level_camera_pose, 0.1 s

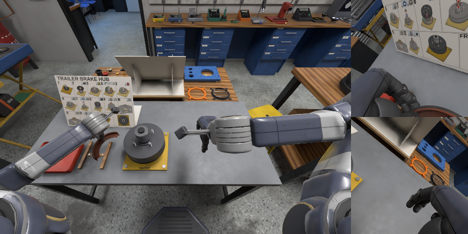R 100 435 261, 0 100 0, -1 0 100, 76, tips 15 1 125, 24 92 125, 7 92 126, -10 40 66, -21 39 59. L -374 580 354, -2 100 1, 86 2 -50, 0, tips 14 -40 124, 23 -52 126, 6 -55 125, -10 -42 56, -22 -41 51. Base. Head 0 50. Camera 678, 0 77 64, 100 0 0
R525609315500600500499500600076t500500500i500500500m500500500r500500500l500500500 L406645338498600501586502450000t500500500i500500500m500500500r500500500l500500500 B500500500 E500500

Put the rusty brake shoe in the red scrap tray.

Rr500501500 L400642337498600500577502437000t508458475i495520489m498521487r500499499l500499499
